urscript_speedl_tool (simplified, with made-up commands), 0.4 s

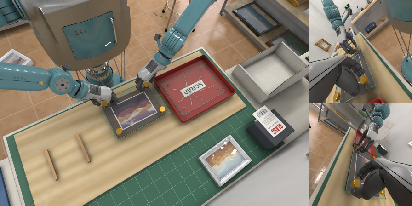R -152 701 344, 0 100 0, 99 0 11, 34, tips 15 22 124, 24 71 125, 6 71 125. L 11 702 440, 0 100 0, 76 -1 65, 34, tips 15 -22 124, 24 -71 125, 6 -72 125. Base. Camera 768, 6 89 45, 100 -6 0

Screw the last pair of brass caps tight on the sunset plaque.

right: speedl(in_tool([0.000, -0.002, 0.000, 0.01, 0.00, -0.35]), a=5)
right: rq_move(164)
right: set_thumb([0.000, 0.000, 0.000])
right: set_index([0.000, 0.000, 0.000])
right: set_middle([0.000, 0.000, 0.000])
left: speedl(in_tool([0.000, 0.000, 0.000, 0.01, 0.00, -0.36]), a=5)
left: rq_move(164)
left: set_thumb([0.000, 0.000, 0.000])
left: set_index([0.000, 0.000, 0.000])
left: set_middle([0.000, 0.000, 0.000])
set_base([0.000, 0.000, 0.000])
